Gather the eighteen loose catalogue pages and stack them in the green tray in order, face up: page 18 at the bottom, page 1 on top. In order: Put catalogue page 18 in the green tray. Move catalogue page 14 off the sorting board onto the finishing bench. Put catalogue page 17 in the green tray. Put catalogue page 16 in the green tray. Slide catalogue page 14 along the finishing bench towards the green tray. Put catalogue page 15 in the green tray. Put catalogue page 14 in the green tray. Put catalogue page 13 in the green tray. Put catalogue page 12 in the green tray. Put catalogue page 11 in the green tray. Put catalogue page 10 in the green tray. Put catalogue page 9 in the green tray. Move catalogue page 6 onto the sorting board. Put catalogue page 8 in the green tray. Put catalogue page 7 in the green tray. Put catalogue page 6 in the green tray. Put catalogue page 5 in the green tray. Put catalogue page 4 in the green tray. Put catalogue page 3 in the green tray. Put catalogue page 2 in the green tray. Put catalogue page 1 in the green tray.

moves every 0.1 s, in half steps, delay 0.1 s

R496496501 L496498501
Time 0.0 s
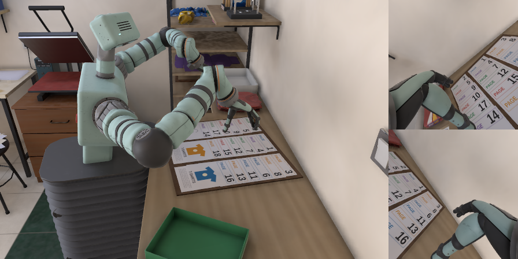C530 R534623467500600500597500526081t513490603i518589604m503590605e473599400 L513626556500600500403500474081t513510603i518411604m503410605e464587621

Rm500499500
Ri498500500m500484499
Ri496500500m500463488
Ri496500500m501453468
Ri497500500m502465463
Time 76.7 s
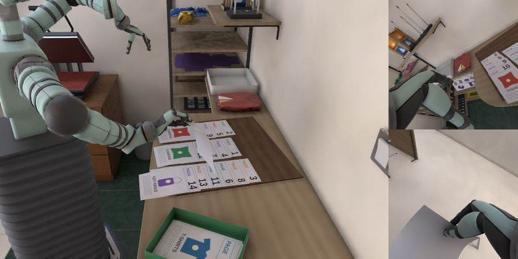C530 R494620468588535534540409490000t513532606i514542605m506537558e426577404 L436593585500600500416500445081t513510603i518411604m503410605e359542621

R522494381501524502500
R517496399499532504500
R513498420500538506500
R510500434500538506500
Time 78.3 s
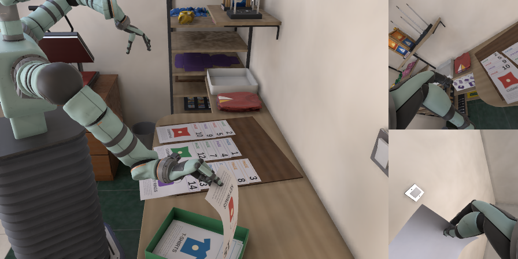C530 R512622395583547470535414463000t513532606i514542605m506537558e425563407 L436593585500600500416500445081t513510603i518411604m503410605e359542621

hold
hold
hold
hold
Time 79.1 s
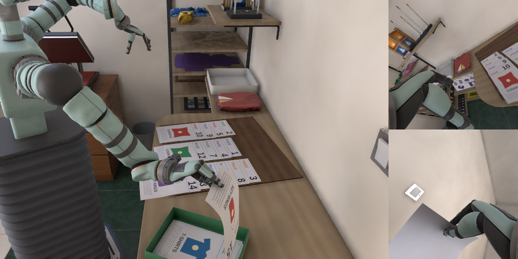C530 R512622395583547470535414463000t513532606i514542605m506537558e425563407 L436593585500600500416500445081t513510603i518411604m503410605e359542621

R496518499
R495562497
R478580503
R441560520
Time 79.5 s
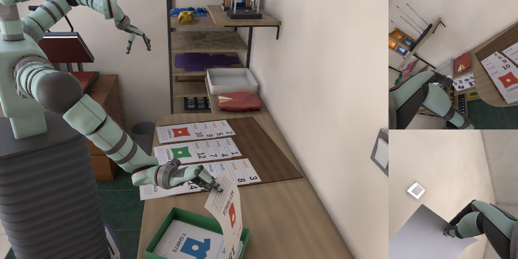C530 R512629395583547470535414463000t513532606i514542605m506537558e424571405 L436593585500600500416500445081t513510603i518411604m503410605e359542621

R416540532501500502500
R413538537501500504500
R419548535503500508500
R429562528504500513500
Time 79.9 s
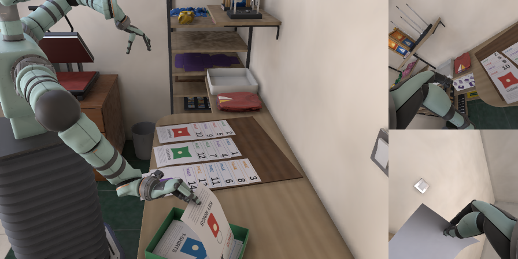C530 R497641401582548470536415462000t513532606i514542605m506537558e422577402 L436593585500600500416500445081t513510603i518411604m503410605e359542621

R447576518506500519500
R468586511510500524500
R483580506510500524500
R491562505507500521500
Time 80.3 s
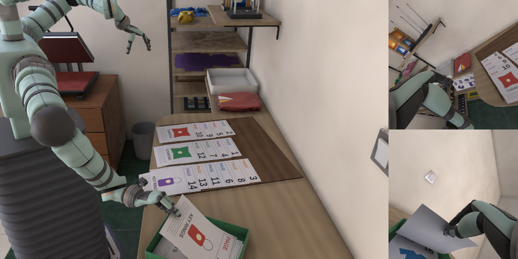C530 R485659405575561473547423458000t513532606i514543605m506537558e419587400 L436593585500600500416500445081t513510603i518411604m503410605e359542621

R495538504505500515500
R496514501
R496500501
hold
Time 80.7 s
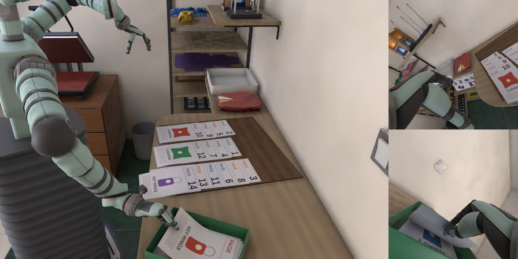C530 R484669406568569475555430455000t513532606i514543605m506537558e418592400 L436593585500600500416500445081t513510603i518411604m503410605e359542621

hold
R496494501
R491490503t500505499i500498499
R464484512t500494500i499509501m500500502
R441480526t500485499i498521501m500500504
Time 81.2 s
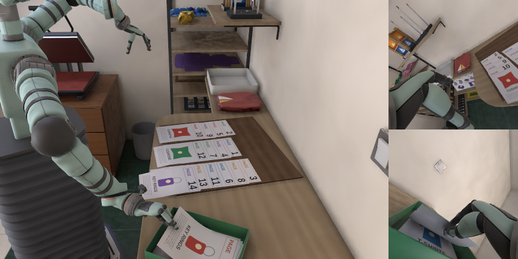C530 R483669406568569475555430455000t512532606i514543605m506537558e418591400 L436593585500600500416500445081t513510603i518411604m503410605e359542621

R444476546t501483499i499519500
R454478566499498498500i499515498e505504503
R457488580499488496500t500494499i500507499e498524501
R455498587500476494500
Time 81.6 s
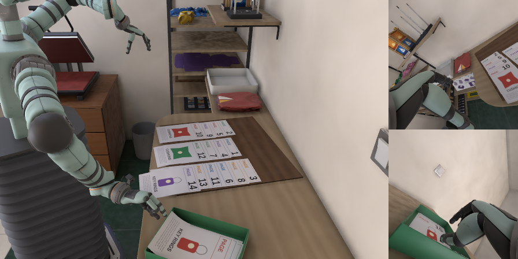C530 R472665416568569476556430455019t513517605i513561606m506537562e418589400 L436593585500600500416500445081t513510603i518411604m503410605e359542621

R449506595499470492500
R445510602499466490500
R443514607501464489500
R443516607501464491500
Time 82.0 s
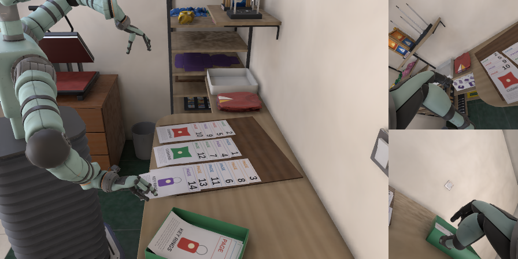C530 R460666440576565493560426470023t513515604i513564606m506537562e411605399 L436593585500600500416500445081t513510603i518411604m503410605e359542621

R447516600499466492500
R452518592499468492500
R461520574500474494500
R470522554500480494500
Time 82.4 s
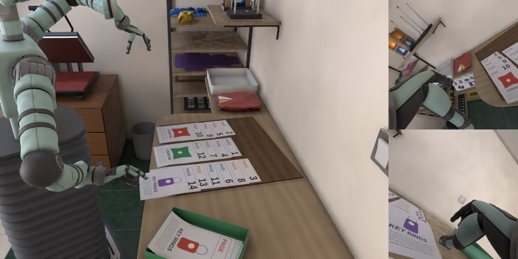C530 R450671461579560511561422484023t513515604i513564606m506537562e404619402 L436593585500600500416500445081t513510603i518411604m503410605e360542621

R478530530e496532518
R486542509500496500500
R497550503
R509548503
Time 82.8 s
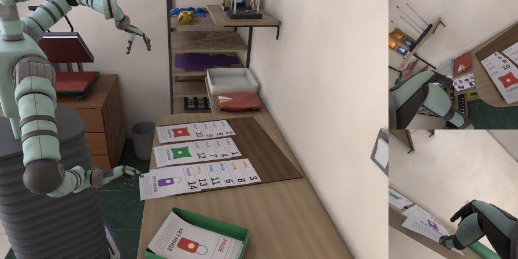C530 R446678467580558516560421488023t513515604i513564606m506537562e403624406 L436593585500600500416500445081t513510603i518411604m503410605e360542621

R527528506
R539506510
R528498508
R507496502
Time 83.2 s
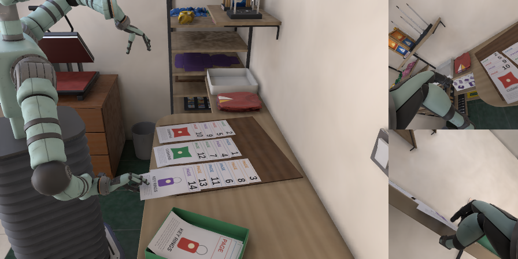C530 R452685468580558516560421488023t513515604i513564606m506537562e406628410 L436593585500600500416500445081t513510603i518411604m503410605e360542621

hold
hold
hold
hold
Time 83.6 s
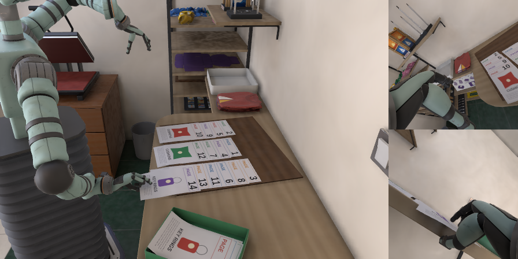C530 R453685468579559516561421488023t513515604i513564606m506537562e407628410 L436593585500600500416500445081t513510603i518411604m503410605e360542621

R471494495t500495500i500504500
R446488490t500489500i500510500
R446478489t500485500i500514500
R459466490t500489500
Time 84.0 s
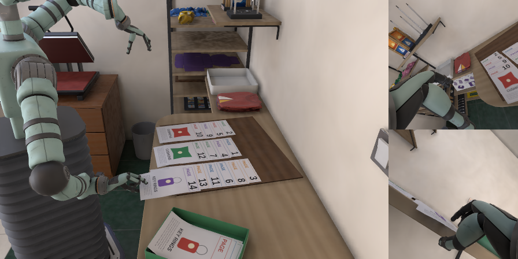C530 R447684467579559516561421489029t513511605i513568606m506537562e403628408 L436593585500600500416500445081t513510603i518411604m503410605e360542621

R484448497i500505499
R506434500e516462480
R518432484501504502500e527448479
R526436464499508504500
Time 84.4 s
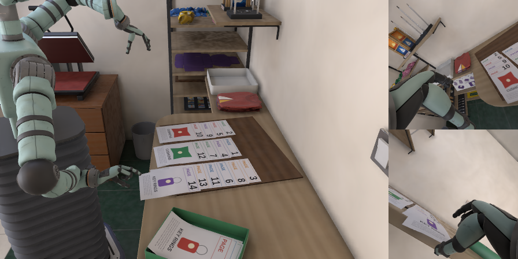C530 R443674466579559516561422488045t513500605i513578605m506537562e402622403 L436593585500600500416500445081t513510603i518411604m503410605e360542621

R537442448497512505500
R546448436498516507500
R553462432498518507500
R561474429500520506500
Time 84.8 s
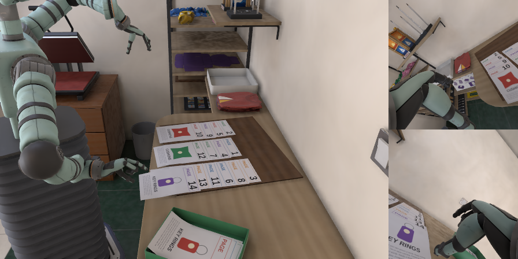C530 R453660453576564507564425483045t513500605i513578605m506537562e412600398 L436593585500600500416500445081t513510603i518411604m503410605e360542621

R567482429501522508500
R570484431499522509500
R570488432499522509500
R570490432501522508500
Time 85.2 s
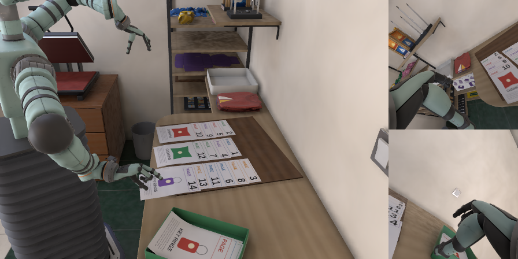C530 R466658439573569497566429474045t513500605i513578605m506537562e419588400 L436593585500600500416500445081t513510603i518411604m503410605e360542621

R572490430500520506500
R572492432500518506500
R572494432503516508500
R572496430503516508500
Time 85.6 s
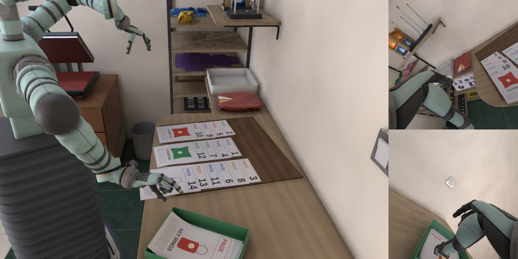C530 R483657423568573488565433465045t513500605i513578605m506537562e423578402 L436593585500600500416500445081t513510603i518411604m503410605e359542621

R572498430502514506500
R572500432502512506500
R572502432502512506500
R572502432500512506500
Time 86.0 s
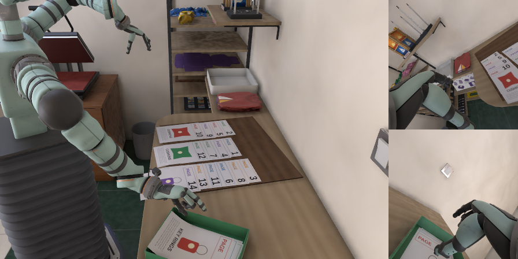C530 R499657408562576482565437457045t513500605i513578605m506537562e424577403 L436593585500600500416500445081t513510603i518411604m503410605e359542621

R572506432502512506500
R571512434502510506500
R560532446501508504500
R546552461
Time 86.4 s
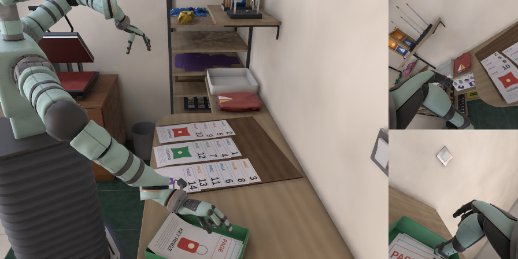C530 R517660391557579478564441451045t513500605i513578605m506537562e427590405 L436593585500600500416500445081t513510603i518411604m503410605e359542621

R527556479
R508550493
R498536501
R496520501
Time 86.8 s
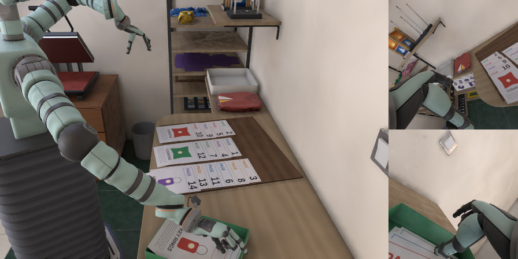C530 R523671387556580478563441450045t513500605i513578605m506537562e428602409 L436593585500600500416500445081t513510603i518411604m503410605e359542621

R496510501
R496504501
hold
hold
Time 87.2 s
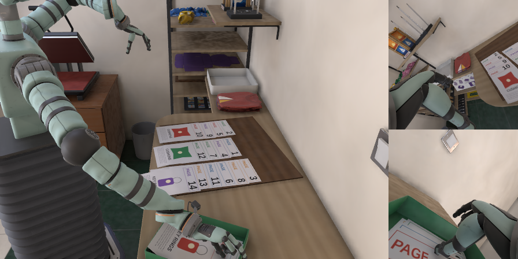C530 R523675387556580478563441450044t513501605i513578605m506537562e428605410 L436593585500600500416500445081t513510603i518411604m503410605e359542621

hold
R499504498t500498499
R499506498t500497499
R498506501
hold
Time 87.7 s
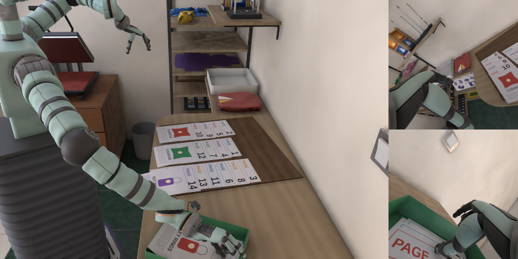C530 R523675387556580478563441450043t513502604i513578605m506537562e428606410 L436593585500600500416500445081t513510603i518411604m503410605e360542621

Rt500496500
Rt500495500
hold
R501502497t500494500
R503500497
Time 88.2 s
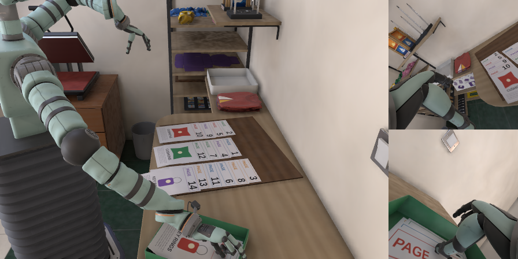C530 R523675388556580478564442449043t513502604i513578605m506537562e428606410 L436593585500600500416500445081t513510603i518411604m503410605e360542621

R507500496t500494499
R513502494
R516504492
R517504494
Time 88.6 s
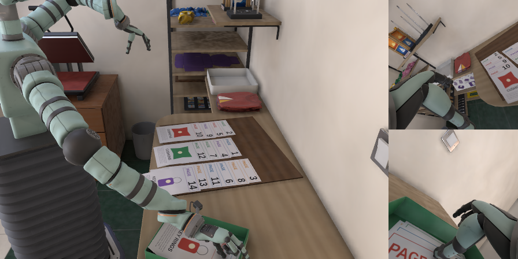C530 R525674387556580478564442450049t512496604i513578605m506537562e429606411 L436593585500600500416500445081t513510603i518411604m503410605e360542621

R511496496t501501500
R505484496t501502501
R497458499t501503501
R485434505t500503501
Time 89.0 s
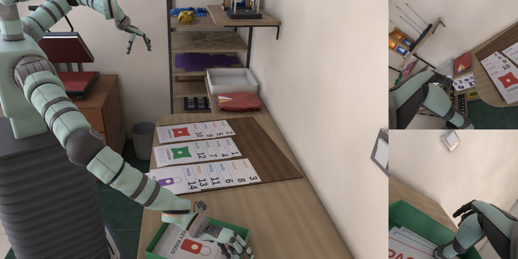C530 R527672386556580478564442450048t513497604i513578605m506537562e430606412 L437593585500600500416500445081t513510603i518411604m503410605e360542621

R470426510499496496500
R463434514497494492500t500502500e488426477
R474460511498496494500
hold
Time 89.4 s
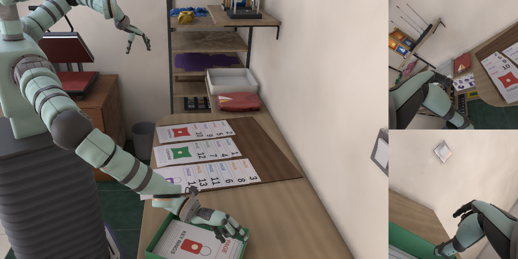C530 R521658388559577478563438452045t513500604i513578605m506537562e427589405 L435593585500600500416500445081t513510603i518411604m503410605e359542621

R500498500
hold
R493496504500498500500t500503500i500496500
R475494521499494498500t500508500i500490500
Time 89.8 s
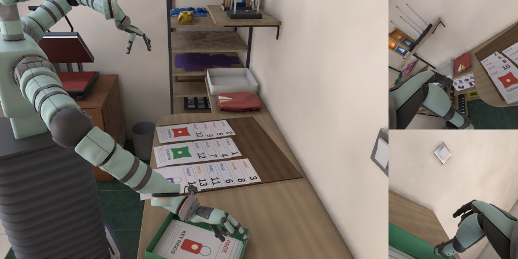C530 R521658388559578479563439453044t513501604i513578605m506537562e427588405 L436593585500600500416500445081t513510603i518411604m503410605e359542621

R455494542499492496500t500512500i500487500
R435496566498488494500t500511500i500493500
R418498584497482492500t500508500i500495500
R411500593499480490500t500499500i500497500
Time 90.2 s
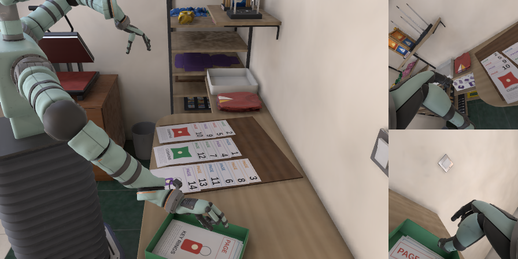C530 R511658399563575482564436458027t513512604i513567605m506537562e425583404 L436593585500600500416500445081t513510603i518411604m503410605e359542621

R409500593499482490500t500499500i500495500m500500498
R408502592499482492500t500501500i500498500m500499500
R409502593499480492500t500503500i500498500
R409504593499480490500t500504500i500498500m500500499
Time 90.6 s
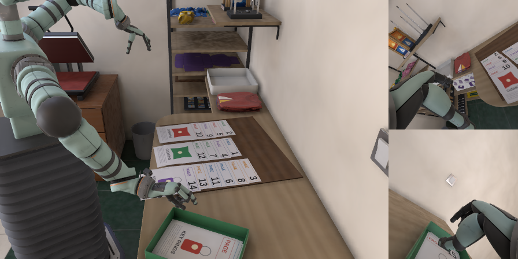C530 R488659423571570492565431469024t513513605i513563605m506536562e422581402 L436593585500600500416500445081t513510603i518411604m503410605e359542621

R409504593499480490500t500501500i500499500m500500501
R411504593501480489500t500501500i500502500
R411510593501480491500i500502500
R412526590501480491500
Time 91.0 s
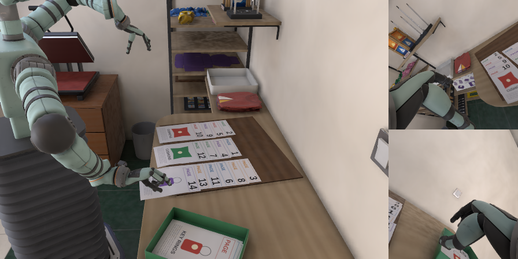C530 R471660441575566501564427478022t513515605i513563605m506536563e419590400 L436593585500600500416500445081t513510603i518411604m503410605e359542621

R416540585501480491500
R423544578501482491500
R431542571499484492500e456588519
R442532559500488494500e466566520
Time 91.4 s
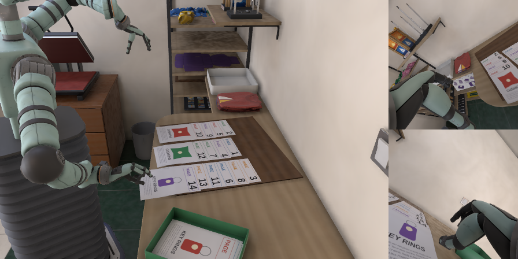C530 R454669459579561511562423485022t513515605i513563605m506536563e408611400 L436593585500600500416500445081t513510603i518411604m503410605e359542621

R454524547501490496500
R468530525
R484542508
R498550501
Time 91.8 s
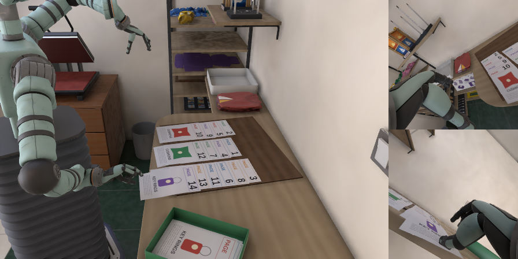C530 R446676467580558515560421489022t513515605i513563605m506536563e401623404 L436593585500600500416500445081t513510603i518411604m503410605e360542621

R509550503
R528528508
R539506510
R525498506501500502500
